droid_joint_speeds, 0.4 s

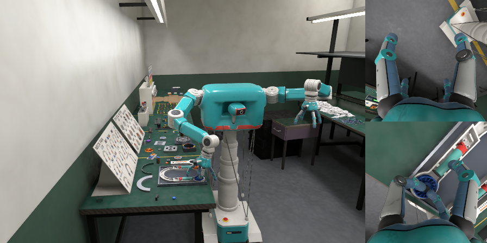R joints 69 41 -73 72 -112 90 45, 545 -289 828, 1 -29 -96, -100 -2 0, 8, tips 0 -10 109, 61 0 123, 0 11 110, -92 0 111. L joints 65 81 -39 114 -78 106 -40, 394 360 1071, 0 0 -100, 0 -100 0, 126, tips 0 73 123, 73 0 123, 0 -73 123, -73 0 123. Torso joints 438. Base. Camera 1736 -408 1516, -95 3 -30, 4 100 -2

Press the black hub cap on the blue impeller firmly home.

[0.00, -0.01, 0.00, -0.01, 0.00, 0.00, -0.01, 0.87, 0.000, -0.016, 0.004, 0.004, 0.000, 0.000, 0.000, 0.020, 0.007, 0.000, 0.000, 0.000, 0.00, 0.00, 0.00, 0.00, 0.00, 0.00, 0.00, 0.00, 0.000, 0.000, 0.000, 0.000, 0.000, 0.000, 0.000, 0.000, 0.000, 0.000, 0.000, 0.000, 0.000, 0.000, 0.000, 0.000]
